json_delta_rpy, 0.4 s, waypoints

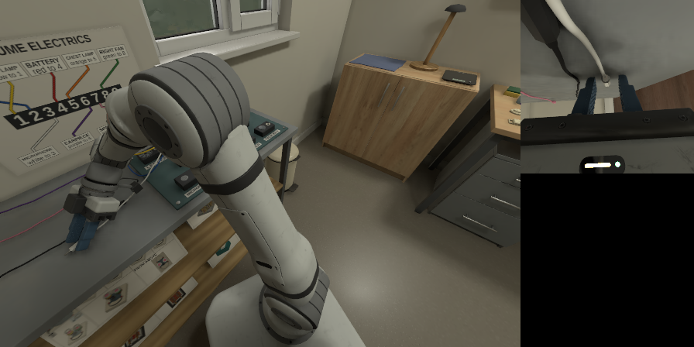R 357 423 816, -47 61 -64, -79 -61 0, 30. Base. Camera -3 116 1245, 63 -29 -71, -42 -91 0

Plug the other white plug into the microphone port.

{"arm": {"position": {"x": 0.1, "y": 0.0, "z": -1.2}, "grip": 0.00}, "base": {"forward": 0.6, "left": 0.0, "turn_left": 0.0}}
